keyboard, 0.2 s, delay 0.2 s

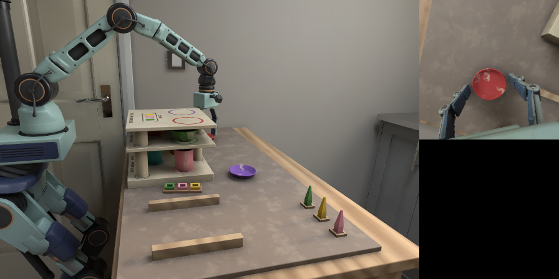R -10 331 1122, 0 100 0, -62 0 -78, 103. Base. Camera 366, 1 30 95, 100 -2 0

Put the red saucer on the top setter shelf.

-
